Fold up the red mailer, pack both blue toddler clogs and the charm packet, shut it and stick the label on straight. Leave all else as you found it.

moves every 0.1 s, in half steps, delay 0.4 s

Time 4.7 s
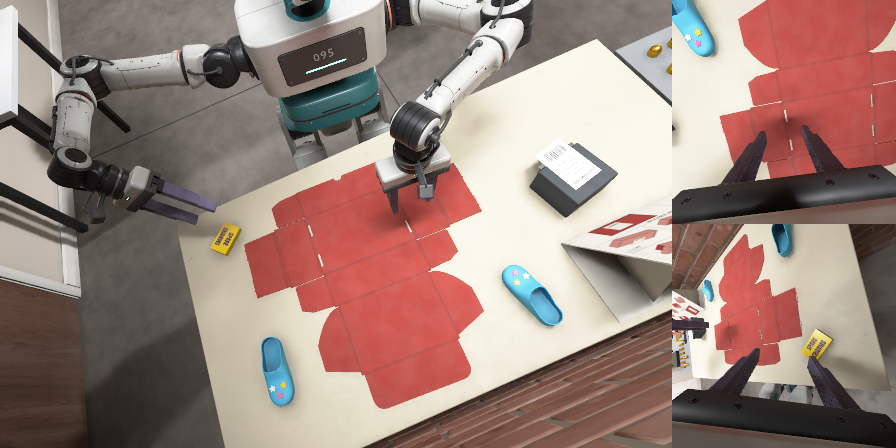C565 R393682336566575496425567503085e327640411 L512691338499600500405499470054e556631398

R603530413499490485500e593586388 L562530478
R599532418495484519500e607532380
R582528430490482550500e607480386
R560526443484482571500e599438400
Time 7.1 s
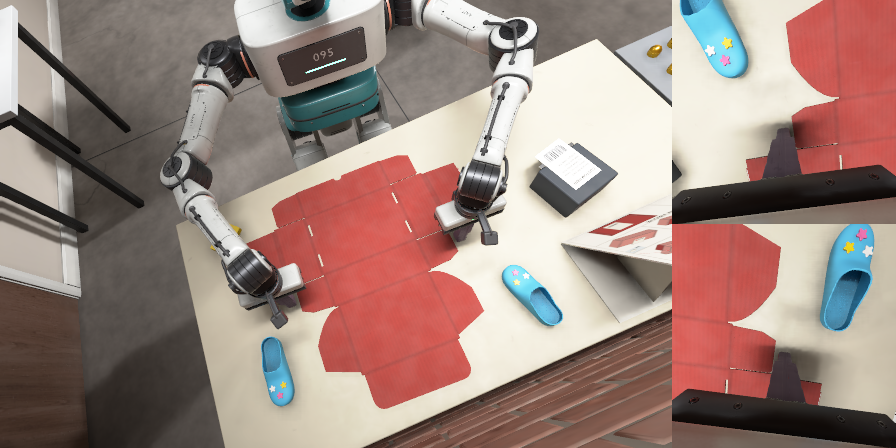C565 R436716292499600500406499467000e390660350 L537716327501600500406501467000e562646398

R513460505 L487460495
R517460506 L482458496
R521462508 L479460494
R521468508 L479468492
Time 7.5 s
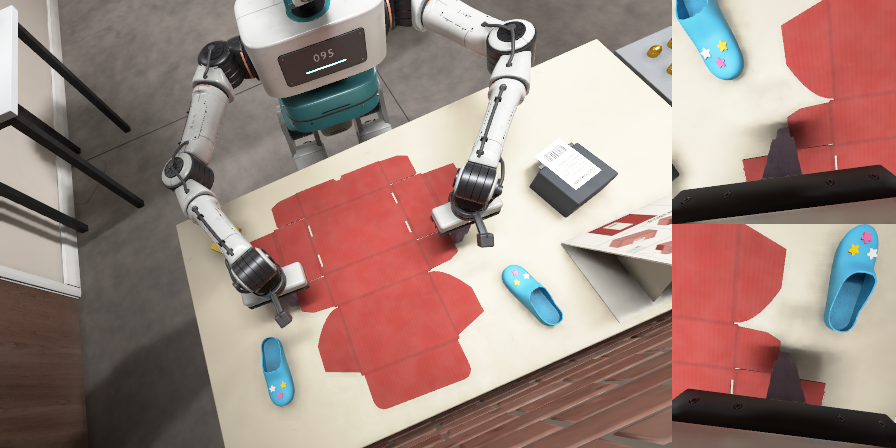C565 R437715292499600500405499467000e391659350 L535715326501600500406501467000e561646397

R500498500 L500498500
R479532492 L521532508e523508513
R478552492 L524552509
R489548496 L511548504
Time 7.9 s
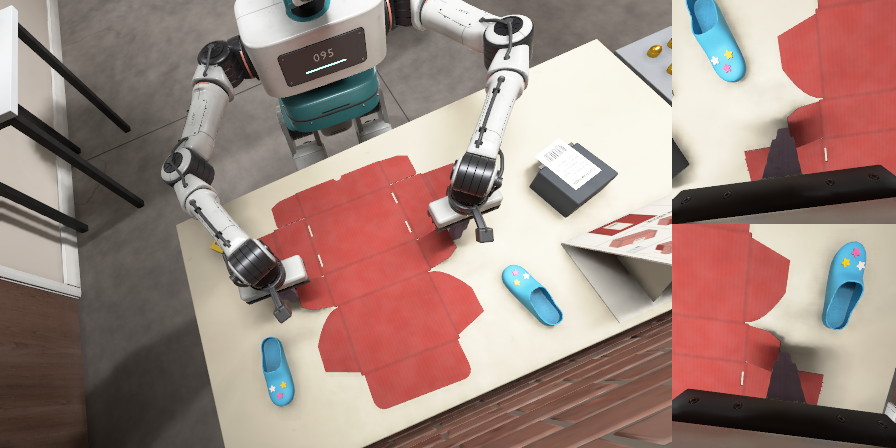C565 R440707293498600500405498467000e393656349 L533707326501600500406501467000e559642396

R504520501 L496520499
R515488506 L485486494
R522464508 L478462492
R528454511 L472454489
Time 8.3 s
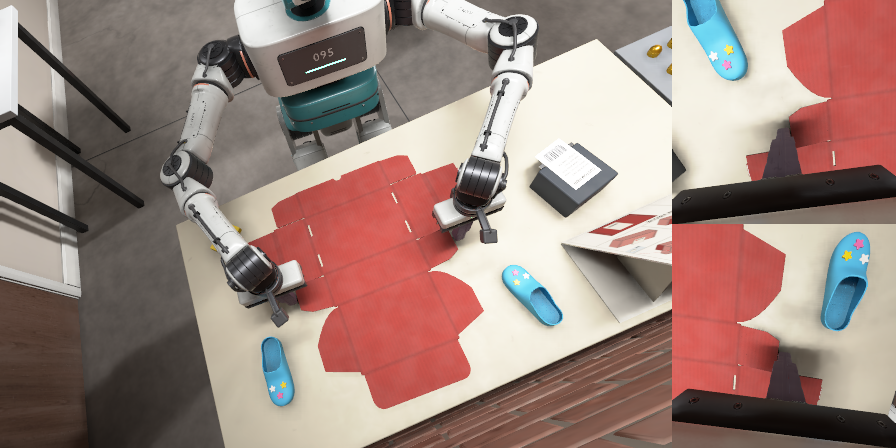C565 R437714292499600500406500467000e391658350 L536713327500600500406500467000e561644397

R544452514 L456452486
R557454519 L443454481
R568466523 L430466476
R574484524 L426486475e440490473
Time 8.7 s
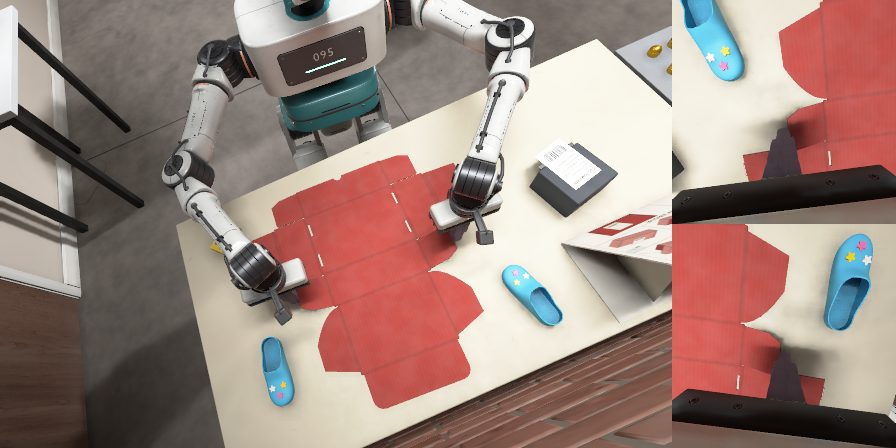C565 R439710293499600500406499467000e392658350 L534710326501600500406501467000e560644396

R571496522e542490501 L431496474e438494477
R567508525 L434506477
R551530519 L449530483
R533552510 L466552487
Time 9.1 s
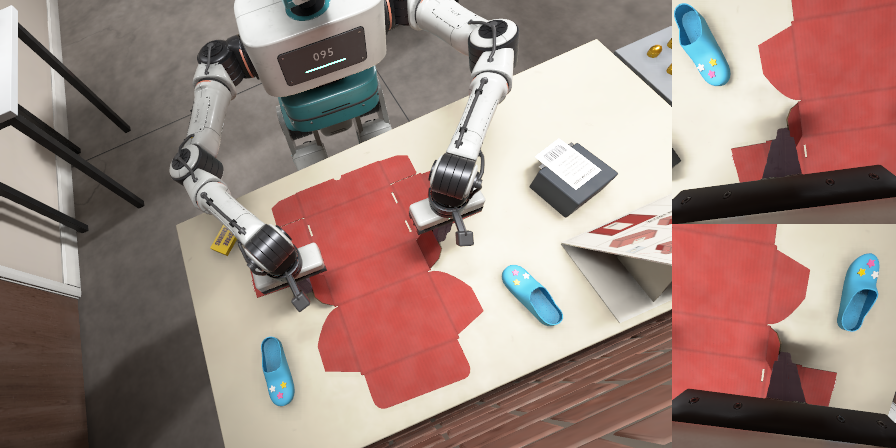C565 R451701297499600500406499467000e400653349 L522701322500600501405500467000e551640392

R514566503 L485566494
R504566501 L496566499
R498542499 L503542499
R496508499 L502508501
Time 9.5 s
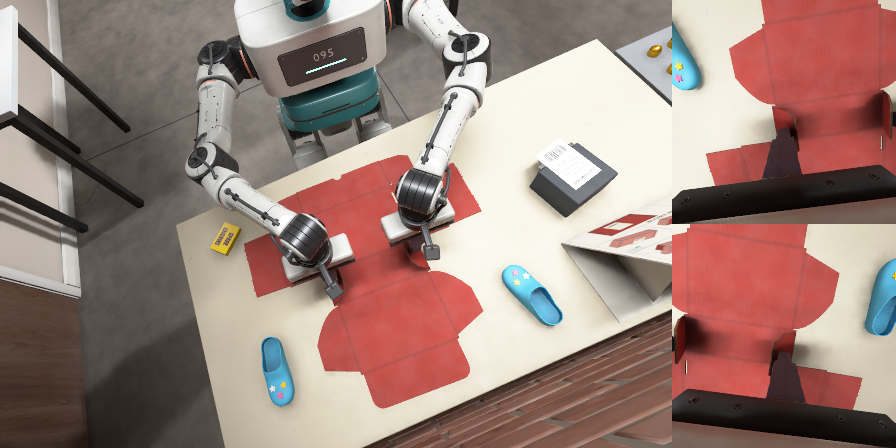C565 R463705301499600500406499467000e408653350 L509705318500600500406500467000e539641387

R489466496 L510466502
R478422492 L521422506e507456511
R462400488 L537400514e521444518
R445410488 L555410525
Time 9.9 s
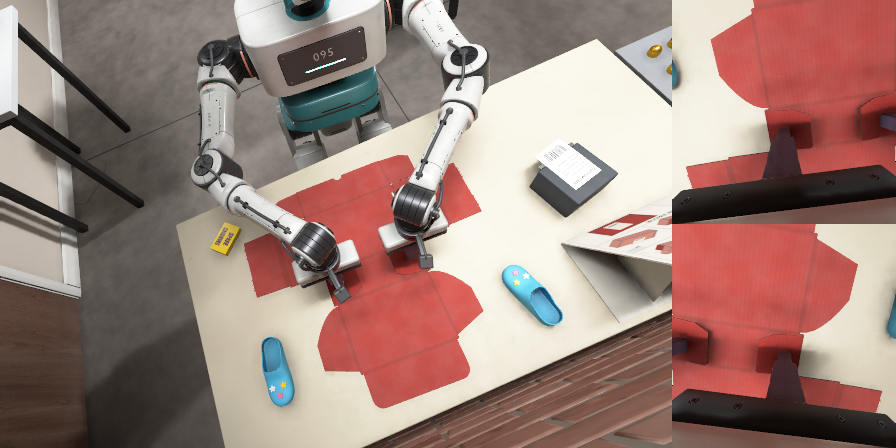C565 R465715302500600500406500467000e408659349 L508715317500600499406500467000e539647386

R421444490 L569446543
R403478498e411488505 L578478561
R392502504500500500500e394492509 L580500571
R390512510e393504518 L581512575
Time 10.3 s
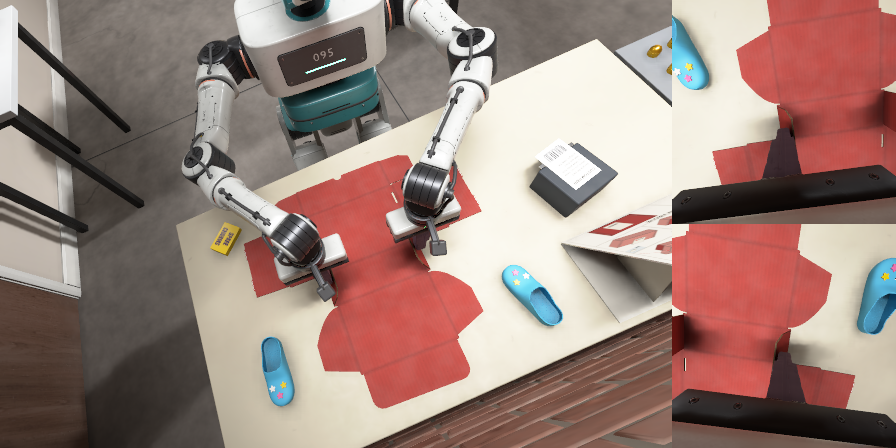C565 R458699300500600500406500467000e407653349 L514699319500600500406500467000e541639388

R391520512 L580520577e586504573
R393524513 L578524578
R397530519 L569530579
R403538526 L559540582
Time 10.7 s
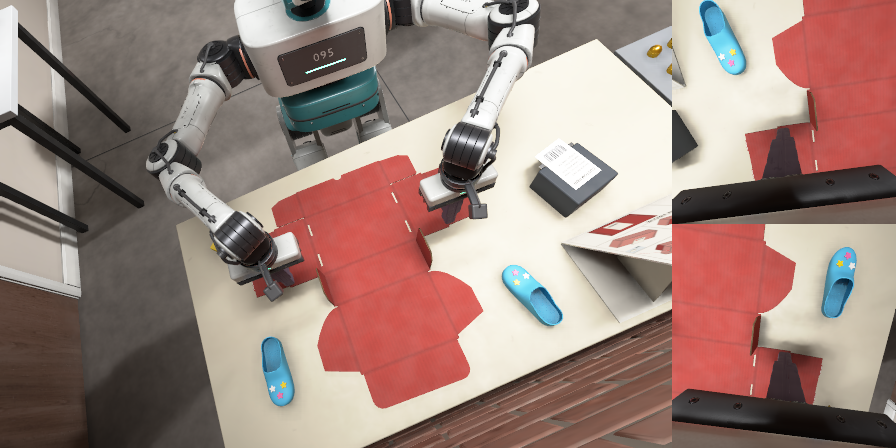C565 R437695300500600499406500467000e389649350 L531695332500600499406500467000e560635399

R415554534 L546554581
R428564537 L532564574
R458566527 L514566548
R485560516 L502560522e510516514
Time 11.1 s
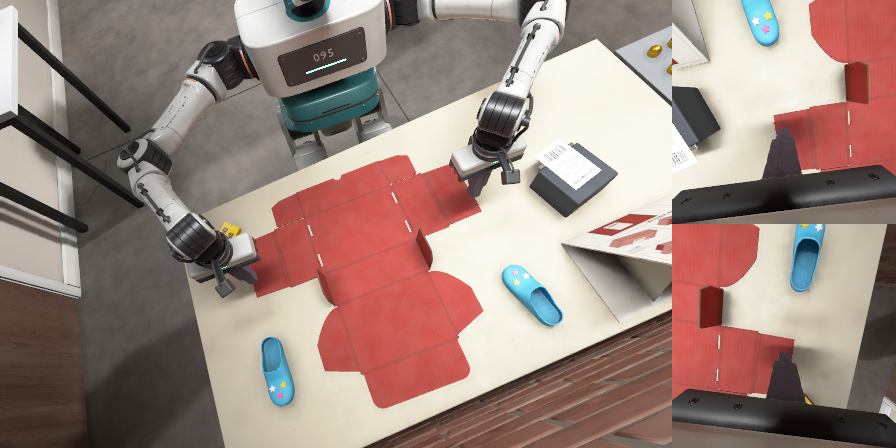C565 R414701303500600500406500467000e368653357 L547701350500600499405500467000e578638416

R500538506 L498538506
hold
hold
R516504508 L483504494
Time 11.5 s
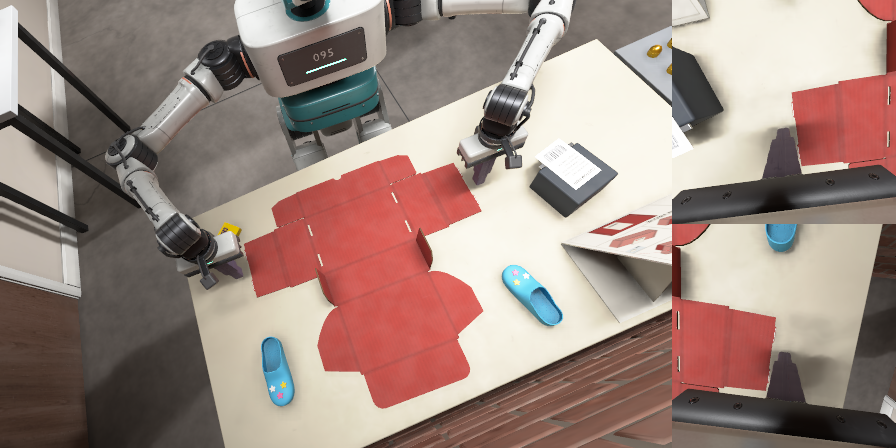C565 R401714310500600500406500467000e353659365 L552714363500600500405500467000e587645429

R529502515 L468504488
R526502512 L472502489
R511500504 L485500494
R508482501 L493482497
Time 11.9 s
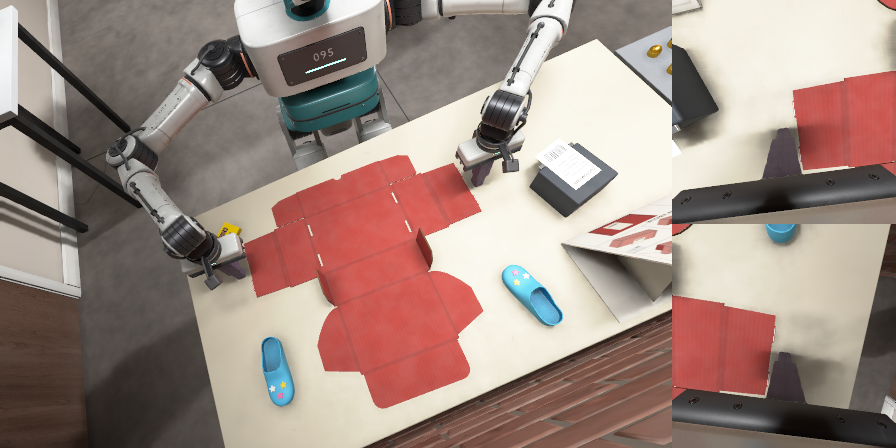C565 R401716311500600500406500467000e352661366 L552716363500600500406500467000e587645429

R512460502e507482494 L489462496
R518448504e507476492 L484448492
R522450508 L478448492
R531456509 L470454489
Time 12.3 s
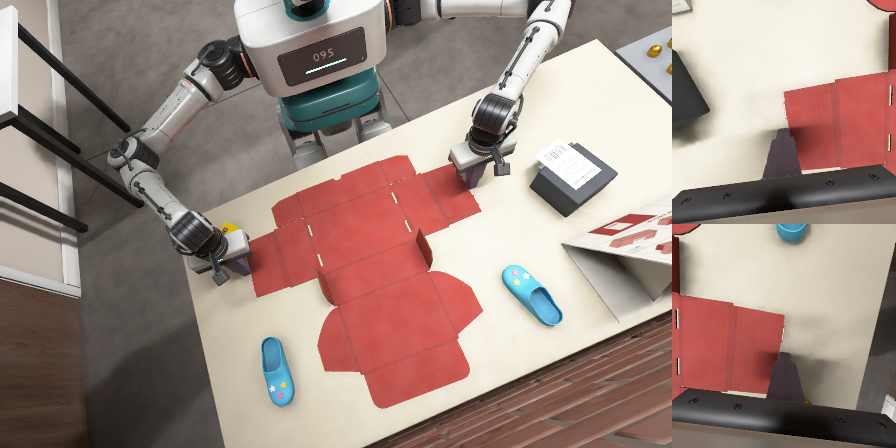C565 R405716313499600500406499467000e353661366 L549716362501600500406501467000e586645426

R536458511 L464458487
R540462513 L461462485
R536474511e514480492 L464472487
R504500500e497484503 L496500499
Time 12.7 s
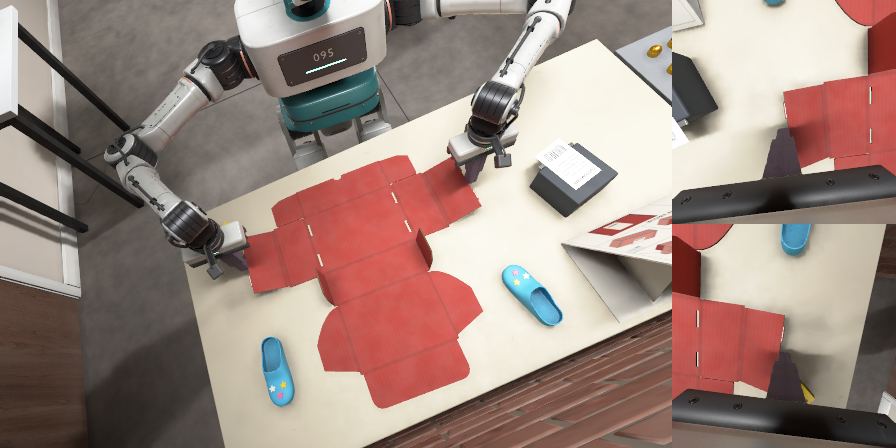C565 R407706313499600500405499468000e355657364 L546706361501600501406501467000e585641425

R469530486501500498500e480500514 L533528510
R459550485 L542550514e522520532
R464558487 L534558511
R478560492 L521558506
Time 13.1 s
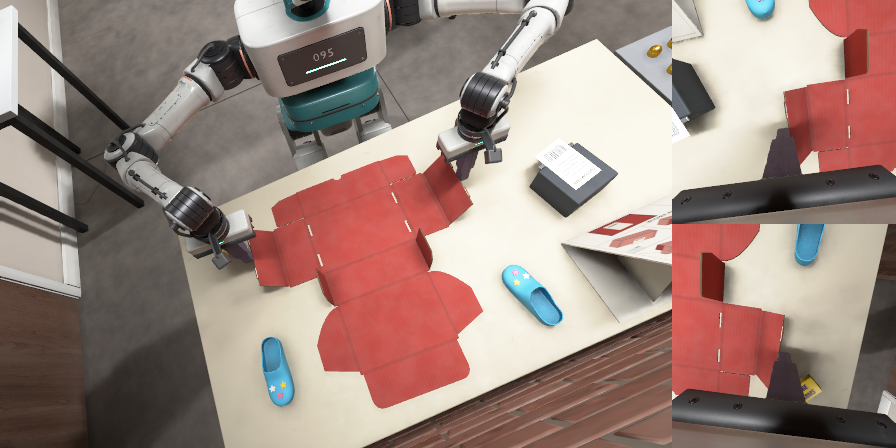C565 R413699315499600500405499467000e358653362 L540699359501600500406501467000e581638421

R489554496 L511554504
R502524501 L498524499
R511490504 L489490496
R519466505 L483466494
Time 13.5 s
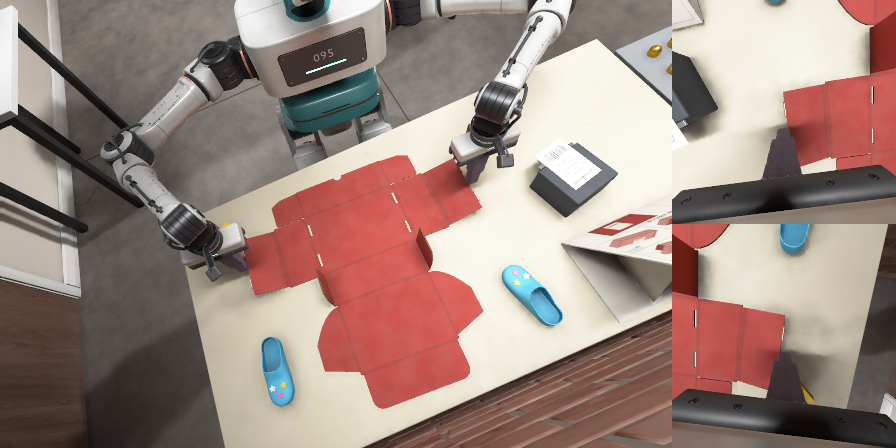C565 R405710312500600500405500467000e354655365 L548710362500600500406500467000e585642427

R521458508 L481458493
R530452511 L470452489
R540450513 L458450486
R549456516 L449456483e472468466
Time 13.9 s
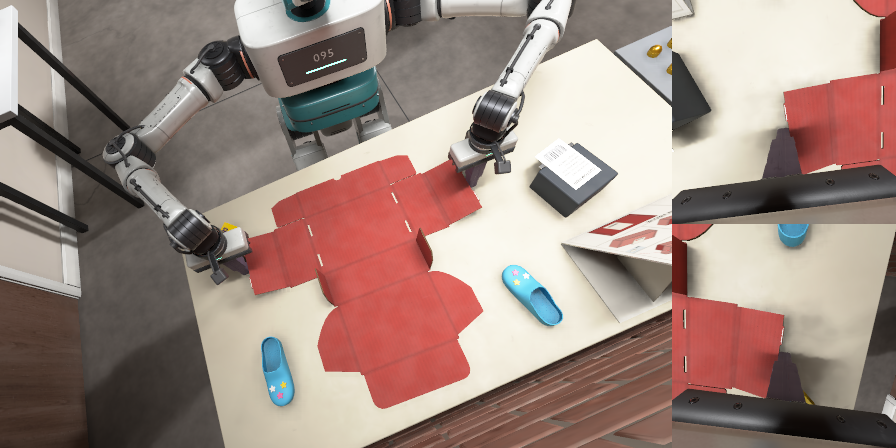C565 R406713313500600500405500468000e353657365 L548713361500600500406500467000e586644426

R557466519 L443466481
R564476522 L437476479
R566486523 L434488477
R564496522 L434496477
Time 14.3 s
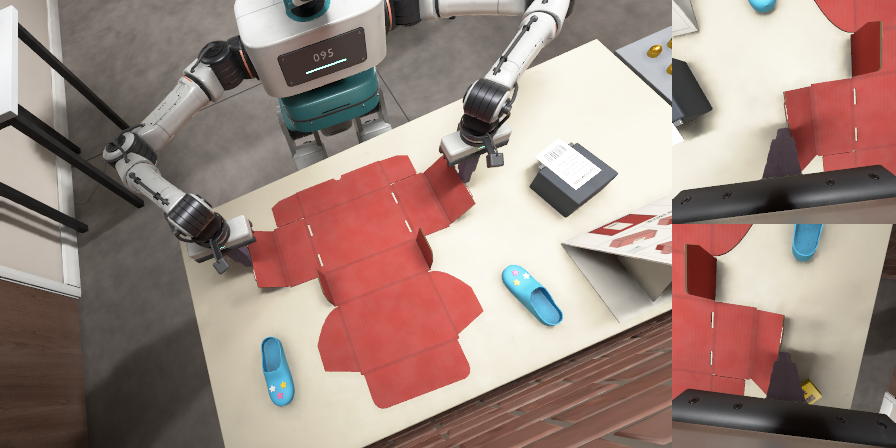C565 R412703315499600500405499468000e357654363 L541703359500600500406500467000e583640422

R553500518e526492488 L447498482
R498490499 L504490501
R437480479e464484521 L563482521e535496543
R409494468e446486531 L591494530e550504561
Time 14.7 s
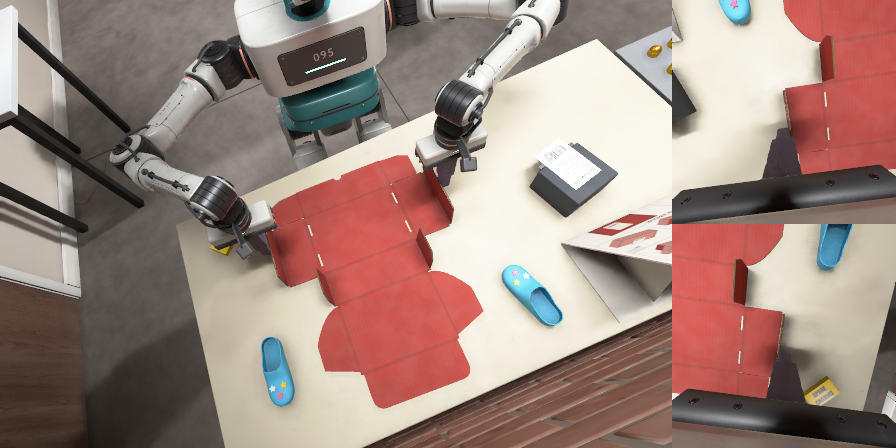C565 R426698320499600500405499467000e364652359 L528698355500600500406500467000e576635414

R408518468e448502532 L592518532e551520564
R408538472e452516531 L590538534e547530562
R414542485 L577542540e541530562
R436530529 L532528563e533520561
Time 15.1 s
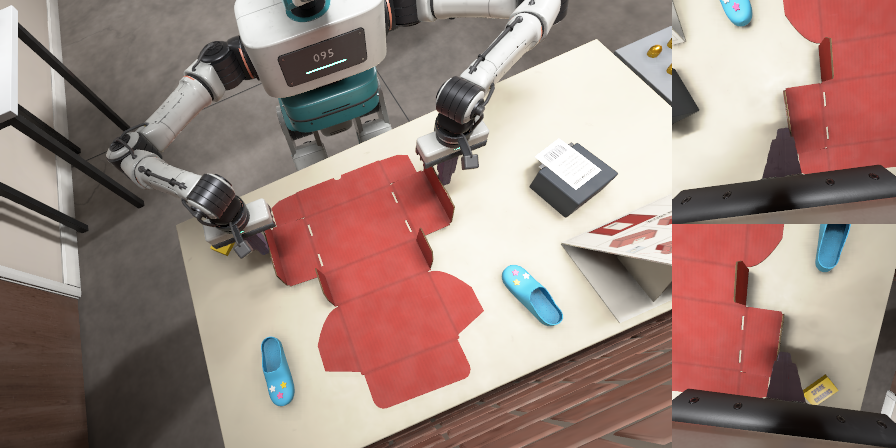C565 R422696318500600500405500467000e364649359 L532696356500600500406500467000e575635414

R457514576 L487514587e525510559
R467504599 L465506598e520508555
R475506600 L457508593e514504544
R513514586 L439514560
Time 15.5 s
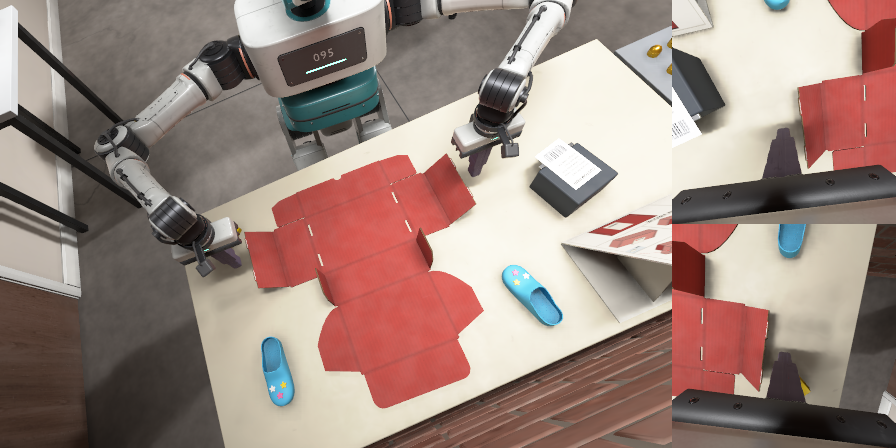C565 R403703314500600500405500468000e353651366 L549703364499600500406499467000e586640428

R549522569 L420520526
R574528553 L409528498
R580532543 L410532483
R560540527 L436542482
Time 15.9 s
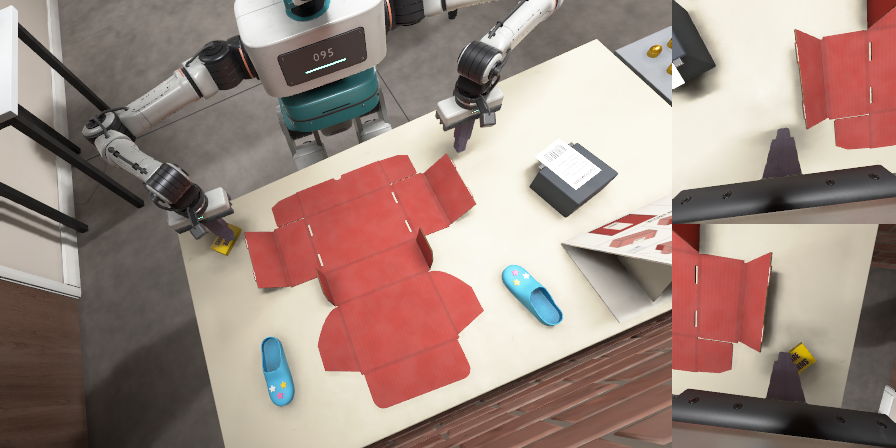C565 R397705335500600499405500468000e340653379 L541705384500600499406500467000e591642441

R534548513 L466546489
R513532505 L487530495
L498510499
hold
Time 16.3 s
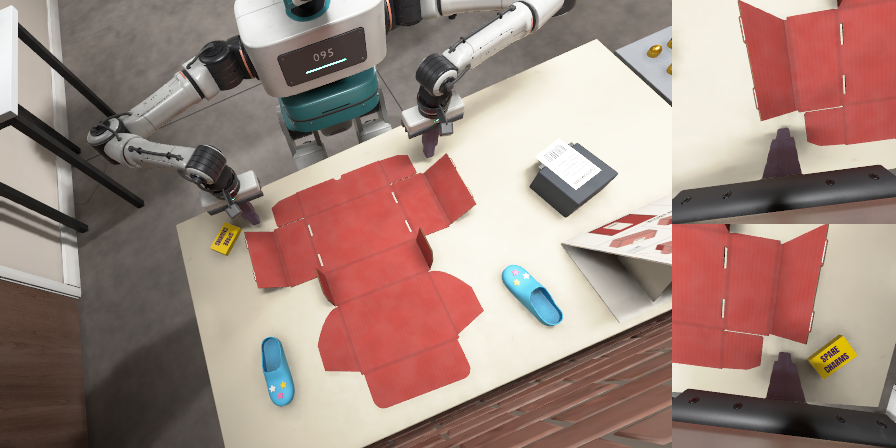C565 R412712345499600499405499467000e343655375 L523712383501600500405501467000e585640427

hold
R517504506 L483504494e489490485
R531502509 L469502491e479490471
R525502507 L473502492e485496477
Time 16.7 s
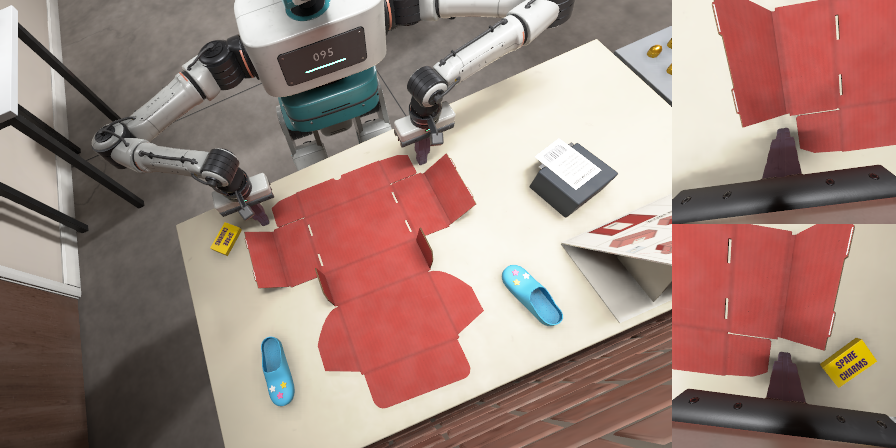C565 R414716346499600500405499468000e345656373 L520716383500600500406500467000e583642422

R511500504 L489500496
R506486502 L495488496
R507470503 L493472495
R512462502e506478496 L489460496
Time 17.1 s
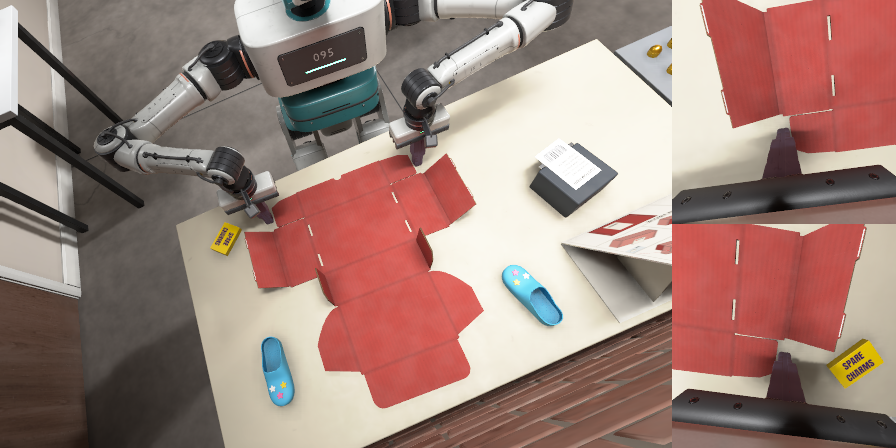C565 R418716347499600500405499468000e347656371 L516716382501600500406501467000e581641420

R516462504e509478493 L485458494
R521462506 L481460493
R519468507 L481468493
R498500499 L503500499
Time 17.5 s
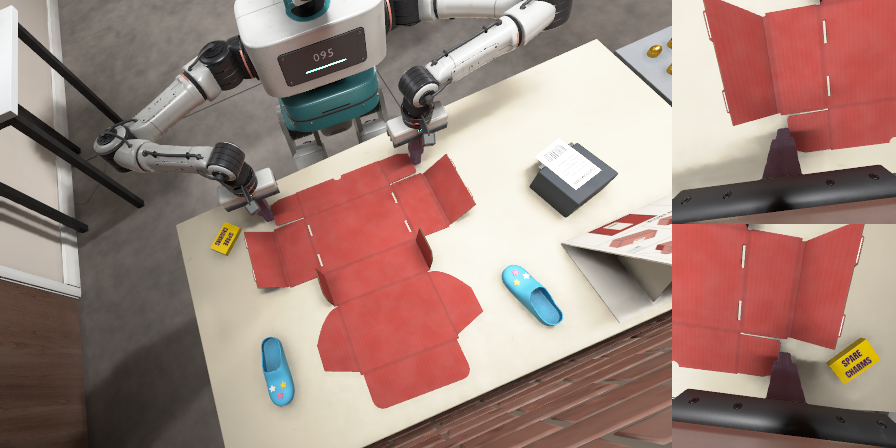C565 R419713348499600500405499468000e348655370 L516713381501600500406501467000e580639418

R478532492 L523532507
R476550491 L525550507
R489548496 L511548504
R504520501 L496522499
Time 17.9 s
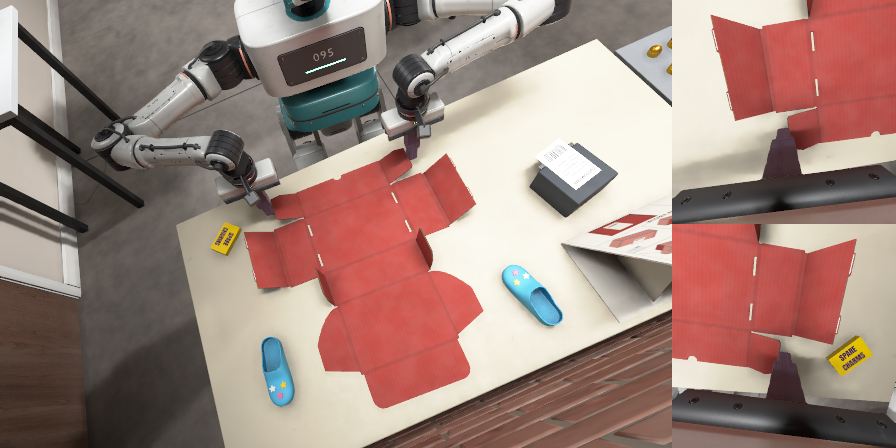C565 R421706349499600500405499468000e351651368 L513706381501600500406501467000e578636417

R515488506 L485488494
R523466507 L479464492e482474485
R529454509 L472454489e478468483
R542450514 L459452485
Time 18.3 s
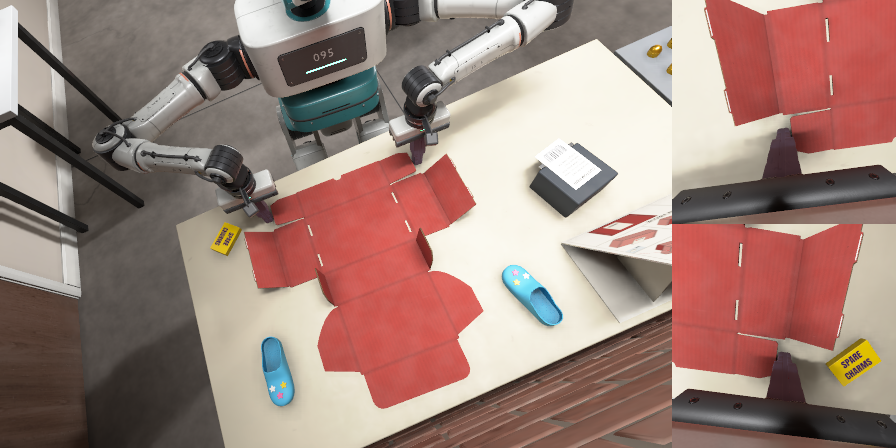C565 R418715347500600500405500468000e347655371 L517715382500600500405500467000e581641420

R555456518 L446454480
R566468523 L433466475
R572484525 L428484475
R570494524e557482468 L430494476
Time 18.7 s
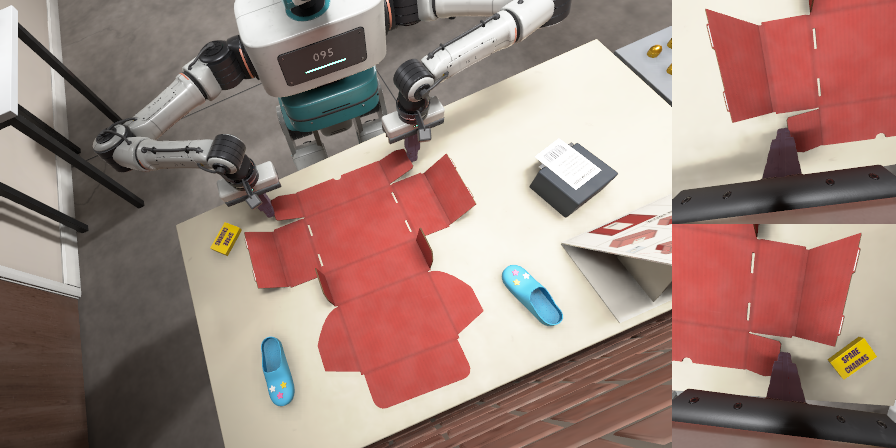C565 R422707349499600500405499468000e350653368 L513707380501600500406501467000e578637417

R568506523 L434506477
R551532517 L449532483
R533554510 L468554488e476518474
R515564506 L485564494e489522483
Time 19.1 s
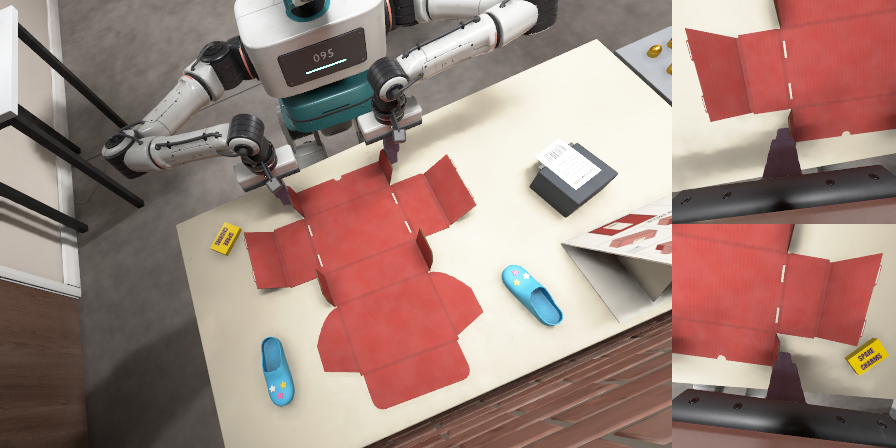C565 R436701354499600500405499467000e361649361 L499701375500600500405501467000e569632408

R504564501 L496564499
R498542499 L500542500
R496510499 L502510501
R493478497 L506478502
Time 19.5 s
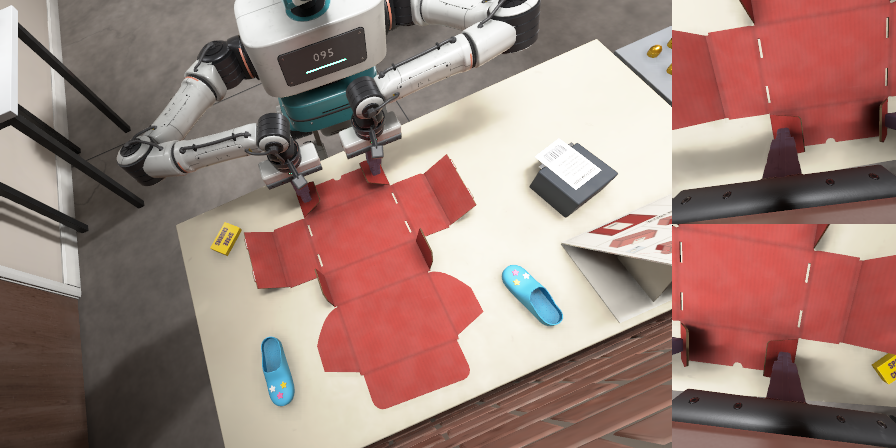C565 R445709357499600500405499468000e371649356 L489709372500600500406500467000e559633399

R487444495 L513444505
R479424492 L521422508
R471422491 L528422511
R464428489 L536430511
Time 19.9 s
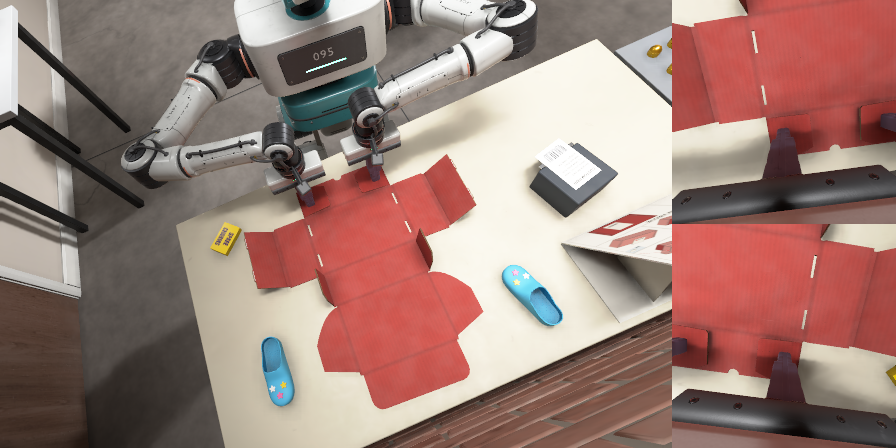C565 R445714357500600500405500468000e370653355 L489714372500600500406500467000e559636398

R467436486500496500521 L538438512500504500514e526474538
R505462481496476492500e498484506 L524460509500526500500
R550486476494454487540e519498490 L507484505501548498529
R572500474491444484540e530506483 L499500502501558498500
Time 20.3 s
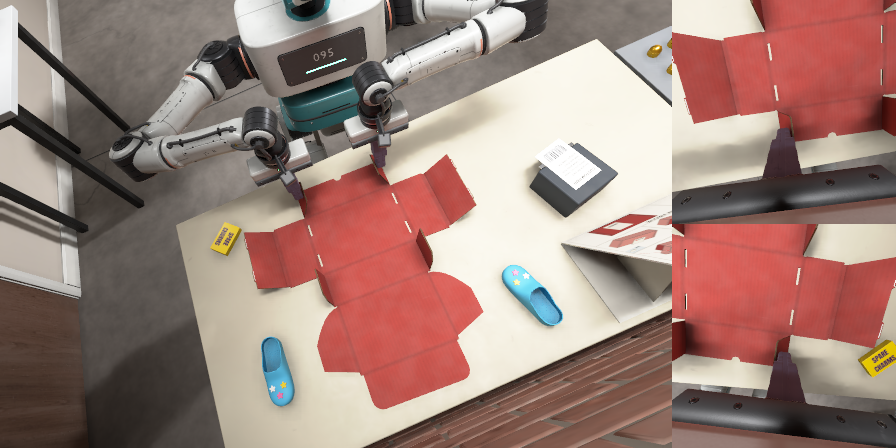C565 R440699355500600500405500467000e367648357 L494699374500600500406500467000e563631403

R575502477492442482540 L497500501501560498540
R573500476492444482540 L497498501500560500527
R573500476490444481540 L497500501500560500519
R572504478490442481521 L497500501500558500500
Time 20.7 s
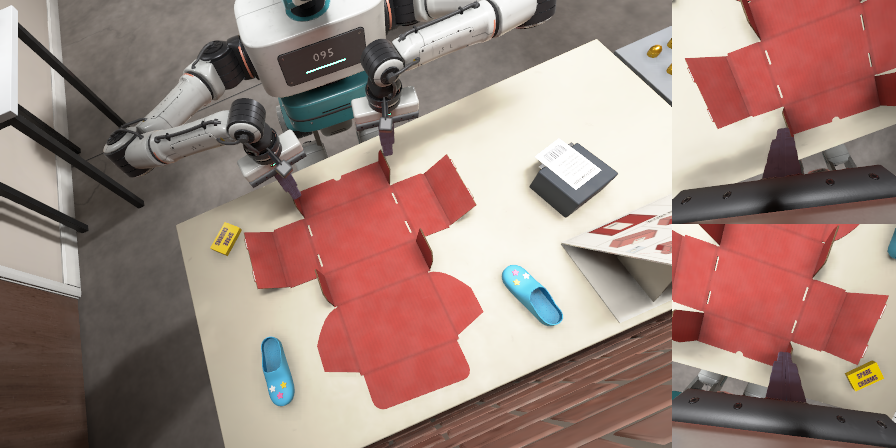C565 R444692351507600498416505447010e366645358 L498692376500600500400500491006e567628408

R570508479490442481510 L496500500500558500513
R565520481492444482500 L497500501500556500500
R561530485492444482500 L497502501500554500512e498508495
R557540489490444481500 L497502501500552500500
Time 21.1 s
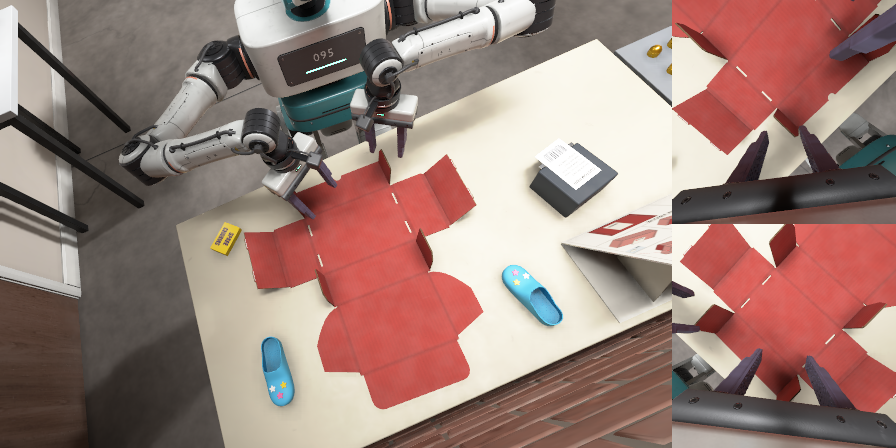C565 R460692346522598498447510416081e373648355 L498691376500600500407500536057e567631406

R554548492490444481500 L497504501500550500511
R553554494490444481500e523542496 L500506500500546500500
R550556493491448484500e525536496 L501512498500544500507
R534554496493464489500 L499526497500538500500
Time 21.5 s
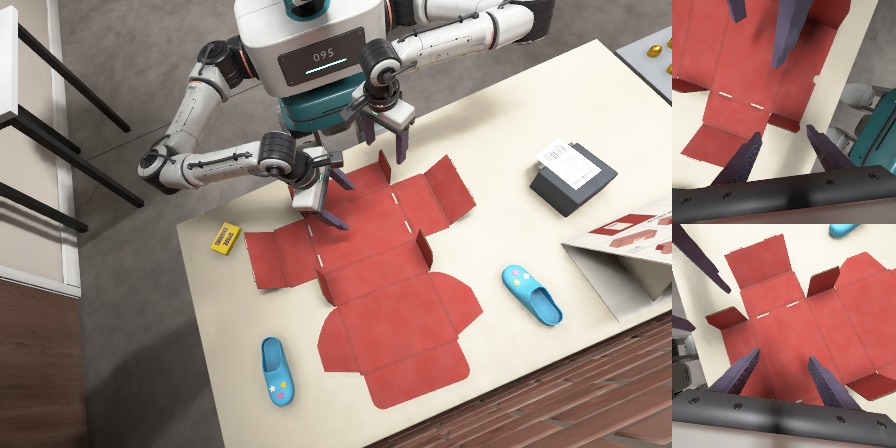C565 R474697342534594504489509401089e380654352 L497691376500600500429500571082e566634405

R515550499496482494500 L500544496500530500500
R504544500 L500560494500516500500
R500540500 L503570493e504530495
R498530499 L502548494500500500500
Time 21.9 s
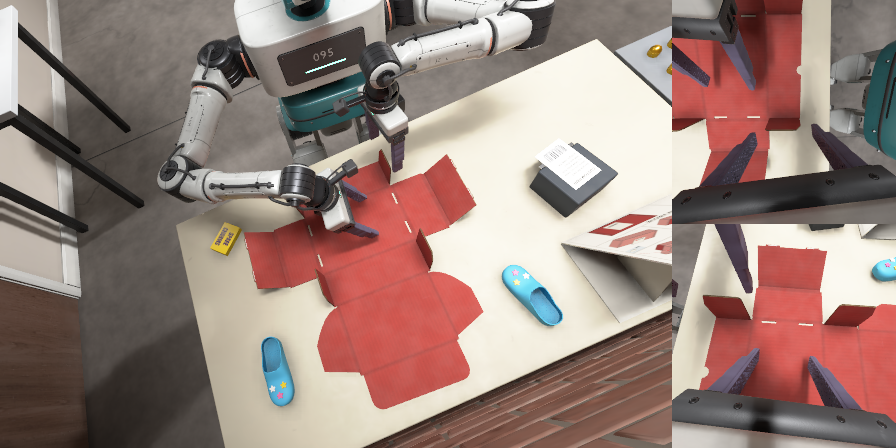C565 R485709341542590514528502404089e386663351 L497694376500600500458500591100e566637404

hold
hold
hold
hold
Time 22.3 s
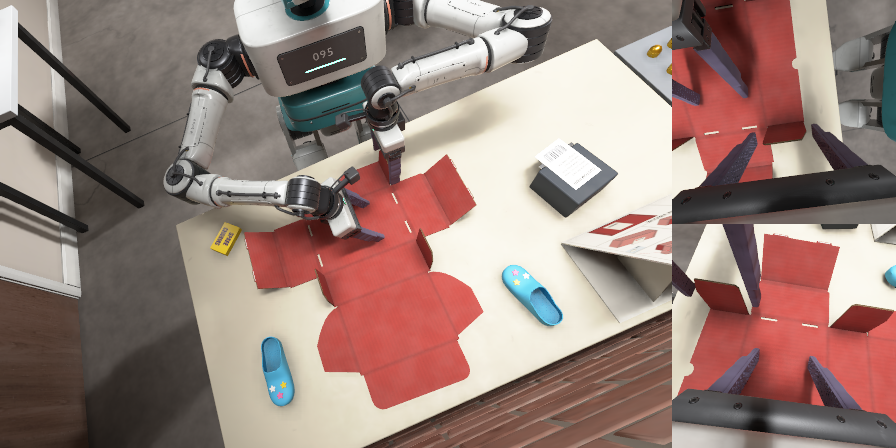C565 R486714341544589515533500406089e386668351 L497706375500600500467500595100e567643402

hold
L501500496
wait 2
L501502496
hold
L501500496
